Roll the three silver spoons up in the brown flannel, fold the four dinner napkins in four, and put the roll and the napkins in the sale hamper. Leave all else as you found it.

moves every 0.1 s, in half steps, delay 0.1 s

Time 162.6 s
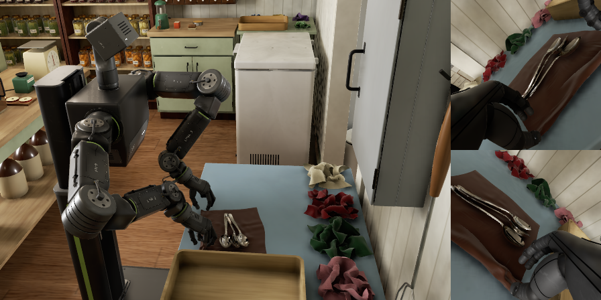C528 R478718514498600500600502498027t512520604i520560605m505560606r492534555l482533550e420644454 L476720563508600499401508514023t513478604i520443606m505443605r492466556l482467550e488626603

R539486517499498506500t500493500i500506500m500507500 L501496496t500504500i500496500m500496500e492496487
R539486517499498506500t500498500i500501500m500502500 L501496496499500496500t500502500i500498500m500498500e494492489
R539488517501498506500t500493500i500506500m500506500 Lt500504500i500496500m500496500e495496491
R538488515501496506500t500498500i500501500m500501500 L502498498t500502500i500498500m500498500
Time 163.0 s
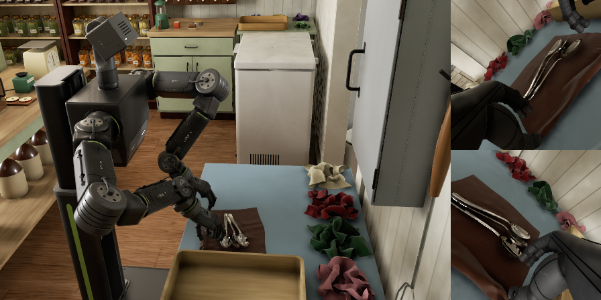C528 R484716517495600500600505499037t512515604i520564605m505565606r492534555l482533550e427643456 L477720562509600499401510514030t513481604i520439606m505439605r492466556l482467550e487625601

R536490515t500493500i500507500m500506500 L500498498500498498500t500504500i500497500m500496500
R534492516501496504500t500499500i500502500m500501500 Lm500498500
R534496516501498504500t500494500i500507500m500507500
R532498514501498504500t500498500i500502500m500502500
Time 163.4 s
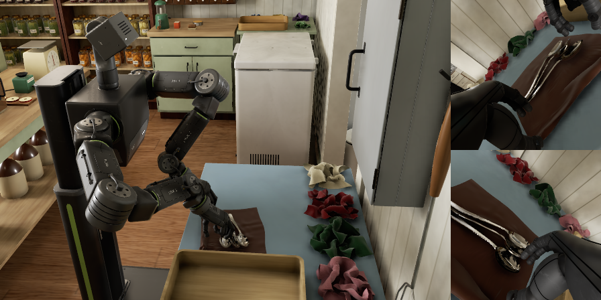C528 R490715519492600500600508501046t512510604i520569606m505569606r492534555l482533550e432642457 L477720561510599499401510513037t512485604i520436606m505436605r492466556l482467550e487625600

R534500514499498506500t500493500i500507500m500507500
R534502514t500498500i500502500m500502500e539494517
R534502514499496506500t501493500i500507500m500507500e541492521
R534504514t501497500i500502500m500503500e539494521
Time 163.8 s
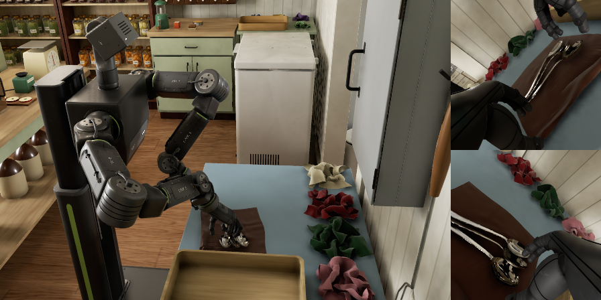C528 R495715521489599500599511502057t512505605i520575606m505574606r492534555l482533550e438642460 L477720561510599499401511513037t512486604i520436606m505436605r492466556l482467550e487625600

R534504514499496504500t500492500i500507500m500507500
R532506514501498504500t500497500i500503500m500503500
R528506512501498504500t500492500i500507500m500507500
R525506509501498504500t500497500i500503500m500504500
